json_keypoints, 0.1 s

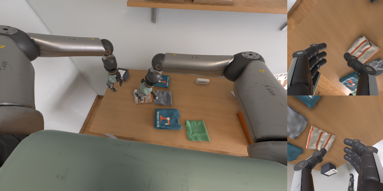R 495 60 1042, 6 24 -97, -74 66 12, 42, tips 0 -31 145, 23 29 147, 0 29 147, -23 29 147. L 550 270 1042, -1 4 -100, 73 -68 -3, 43, tips 0 31 145, 23 -29 147, 0 -29 147, -23 -29 147. Base. Head 7 57. Camera 126 11 1622, 53 7 -84, 13 -99 0
{"right": {"points": [487.8, 31.3, 1157.7, 518.6, 39.6, 1037.9, 472.2, 80.8, 1045.1], "thumb": [0.0, -30.9, 145.0], "index": [23.0, 29.4, 146.8], "middle": [0.0, 29.3, 146.6], "ring": [-23.0, 29.4, 146.6]}, "left": {"points": [550.6, 265.0, 1161.8, 572.4, 248.7, 1040.9, 526.6, 291.2, 1043.0], "thumb": [0.0, 30.9, 145.1], "index": [23.0, -29.4, 146.8], "middle": [0.0, -29.3, 146.6], "ring": [-23.0, -29.2, 147.1]}, "base": [0.0, 0.0, 0.000], "head": [0.129, 0.999]}

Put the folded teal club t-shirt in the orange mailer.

{"right": {"points": [493.5, 6.3, 1153.5, 523.9, 14.5, 1033.4, 470.8, 49.2, 1039.3], "thumb": [0.0, -31.4, 145.0], "index": [23.0, 30.1, 146.8], "middle": [0.0, 29.6, 146.6], "ring": [-23.0, 29.9, 146.6]}, "left": {"points": [536.5, 257.5, 1156.2, 561.3, 242.0, 1035.4, 508.4, 278.1, 1036.9], "thumb": [0.0, 31.7, 145.1], "index": [23.0, -30.2, 146.8], "middle": [0.0, -30.1, 146.6], "ring": [-23.0, -30.1, 147.1]}, "head": [0.130, 0.998]}
